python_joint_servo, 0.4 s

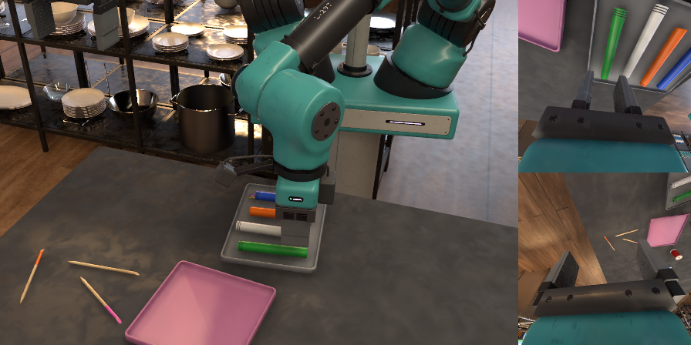R joints 0 28 74 -20 79 17, 651 -399 298, 0 0 -100, 22 98 0, 94. L joints -28 64 64 -20 63 -51, 731 -77 59, 0 0 -100, -100 0 0, 34. Camera 1379 -35 595, -82 -12 -56, -15 99 1
right.servo_j([-0.007, 0.484, 1.297, -0.358, 1.375, 0.301])
right.gripper.move(0.094)
left.servo_j([-0.488, 1.113, 1.116, -0.341, 1.107, -0.897])
left.gripper.move(0.034)

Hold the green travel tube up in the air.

left.servo_j([-0.486, 1.125, 1.108, -0.344, 1.096, -0.896])
